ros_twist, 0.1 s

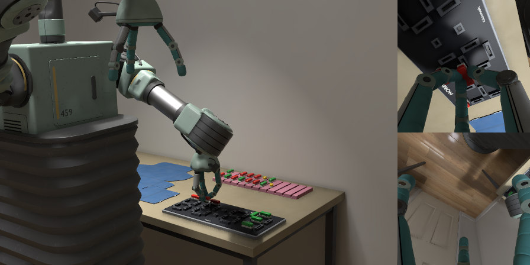R 382 -65 507, 0 0 -100, 0 100 0, 142, tips 0 -82 147, 71 41 147, -71 41 147. L 201 404 62, 0 -1 -100, -7 -100 0, 5, tips 0 13 145, 5 -8 143, -5 -8 143. Base. Camera 1074 -831 590, -57 79 -21, 81 58 -3

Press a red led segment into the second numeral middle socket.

right_twist: {linear: {x: -0.001, y: -0.004, z: 0.000}, angular: {x: 0.00, y: 0.00, z: 0.00}}
right_gripper: {position: 0.142}
right_thumb: {thumb_x: 0.000, thumb_y: 0.000, thumb_z: 0.000}
right_index: {index_x: 0.000, index_y: 0.000, index_z: 0.000}
right_middle: {middle_x: 0.000, middle_y: 0.000, middle_z: 0.000}
left_twist: {linear: {x: 0.009, y: 0.003, z: -0.044}, angular: {x: 0.00, y: 0.00, z: 0.00}}
left_gripper: {position: 0.042}
left_thumb: {thumb_x: 0.000, thumb_y: 0.000, thumb_z: 0.000}
left_index: {index_x: 0.000, index_y: 0.000, index_z: 0.000}
left_middle: {middle_x: 0.000, middle_y: 0.000, middle_z: 0.000}
cmd_vel: {linear: {x: 0.000, y: 0.000}, angular: {z: 0.00}}
